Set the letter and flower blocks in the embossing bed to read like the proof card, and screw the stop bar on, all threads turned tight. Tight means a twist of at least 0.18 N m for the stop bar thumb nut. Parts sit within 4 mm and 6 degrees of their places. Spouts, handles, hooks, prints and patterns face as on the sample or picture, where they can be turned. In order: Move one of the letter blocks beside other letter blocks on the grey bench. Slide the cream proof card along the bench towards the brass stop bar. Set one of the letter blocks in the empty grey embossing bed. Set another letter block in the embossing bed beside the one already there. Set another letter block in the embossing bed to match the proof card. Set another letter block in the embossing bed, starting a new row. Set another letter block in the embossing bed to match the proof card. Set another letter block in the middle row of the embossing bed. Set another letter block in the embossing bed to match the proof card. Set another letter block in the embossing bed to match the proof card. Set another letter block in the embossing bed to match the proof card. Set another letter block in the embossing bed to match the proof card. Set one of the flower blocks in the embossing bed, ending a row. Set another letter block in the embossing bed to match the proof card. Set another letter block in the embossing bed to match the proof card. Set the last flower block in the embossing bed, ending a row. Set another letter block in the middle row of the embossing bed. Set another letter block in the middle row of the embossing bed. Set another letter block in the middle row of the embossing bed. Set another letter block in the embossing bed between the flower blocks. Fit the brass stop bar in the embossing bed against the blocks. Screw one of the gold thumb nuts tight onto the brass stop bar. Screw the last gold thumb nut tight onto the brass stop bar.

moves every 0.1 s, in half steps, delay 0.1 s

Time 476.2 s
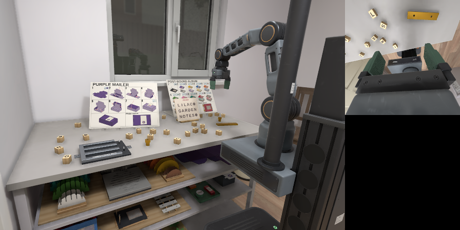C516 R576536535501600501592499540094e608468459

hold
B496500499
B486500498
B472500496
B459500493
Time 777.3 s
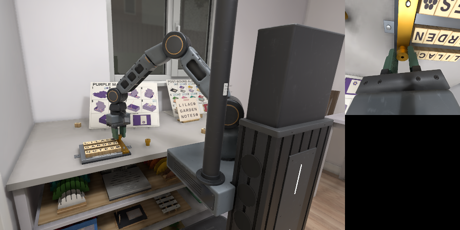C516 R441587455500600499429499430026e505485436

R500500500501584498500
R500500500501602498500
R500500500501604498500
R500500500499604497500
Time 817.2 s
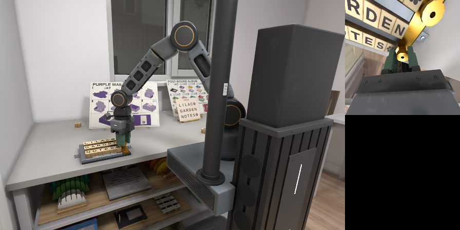C516 R451587437500600500545500589025e511479427

R504502502501604498500
R504502500501606498500
R504502500501608498500
R503502499501608498500
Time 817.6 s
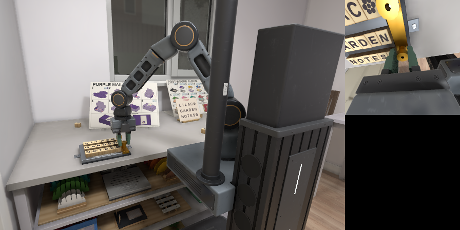C516 R451587437500600500593500536024e511479427

R503502499501608498500
R502502501498606499500
R502502501498606499500
R502502501501606498500
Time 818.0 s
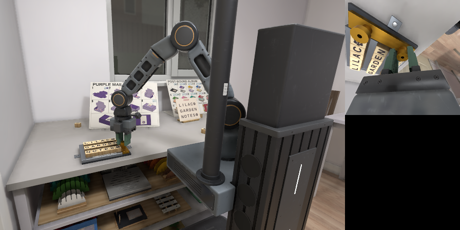C516 R451587437500600500592500461025e511479427

R502502501501604498500
R502502501501598498510
R502502501501564498509
hold
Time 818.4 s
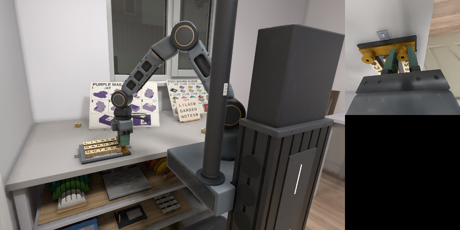C516 R451587437500600500544500410025e511479427

R500500500500504500500
hold
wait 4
R500500500500484500500
R498500499498464499500
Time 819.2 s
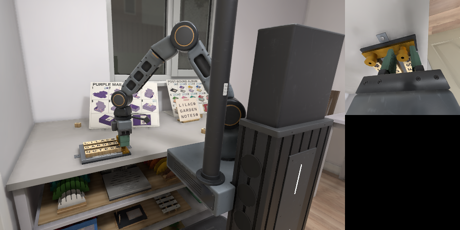C516 R451587437500600500539500408034e511479427

R498500499498434499500
R500500500500408500500
R502500501500396500500
R502500501500392500500
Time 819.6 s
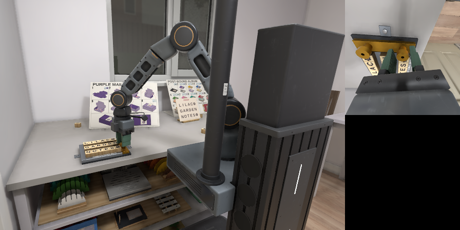C516 R451587437501600500575500434034e511479427

R500500500499390502500
R500500500497392501500
R500500500498392499500
R499500502500392500500
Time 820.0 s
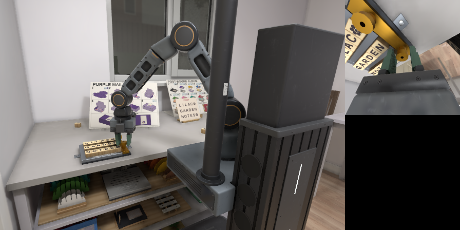C516 R451587437500600500600500506034e511479427

R500500500500390500500
R500500500500392500500
R500500500500392500500
R500500500500392500500
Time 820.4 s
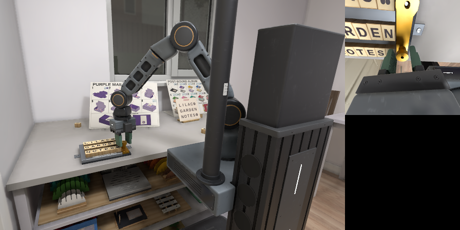C516 R451587437501600500573499568034e511479427

R500500500500392500500
R500500500499392502500
R500500500497390501500
R500498500500392500500
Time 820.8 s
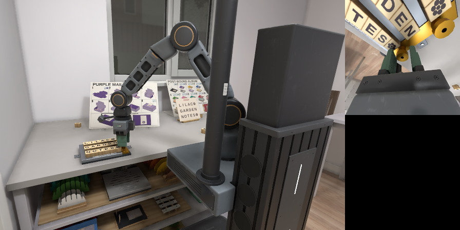C516 R451587437500600501495499600034e511479427

R500500500500392500500
R500500500500392500500
R502500501500392500500
R500500500500392500500
